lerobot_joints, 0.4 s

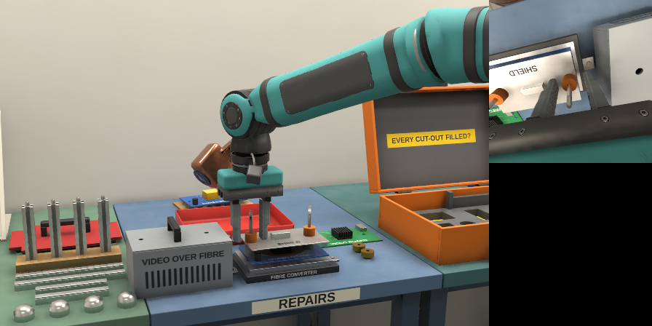R joints -18 -2 112 0 71 28, 589 172 72, 0 0 -100, 17 99 0, 40. Camera -357 670 454, 87 -45 -23, -46 -89 0
{"j1.pos": -18.0, "j2.pos": -2.3, "j3.pos": 111.6, "j4.pos": 0.0, "j5.pos": 70.8, "j6.pos": 27.8, "grip.pos": 37}

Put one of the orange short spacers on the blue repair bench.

{"j1.pos": -18.0, "j2.pos": -2.3, "j3.pos": 111.6, "j4.pos": 0.0, "j5.pos": 70.7, "j6.pos": 27.8, "grip.pos": 4}
